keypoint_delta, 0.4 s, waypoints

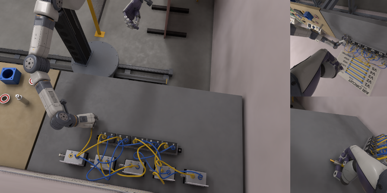R -314 1183 342, 2 100 6, 97 -3 24, 1, tips 18 34 106, 19 56 108, 6 44 67, -10 40 59, -21 39 54. L -49 853 726, 28 -4 -96, 82 -50 26, 0, tips 12 -51 120, 19 -46 124, 3 -52 125, -13 -51 122, -28 -53 109. Base. Camera 1184, -1 92 38, 100 1 0

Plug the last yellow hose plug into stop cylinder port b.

R501484499502500503494500501t502515493i503486492m500500497r500500499l500501498 L500500501505498500497502498t507484491i501510495m502509496r500499500l500500500 B500500500
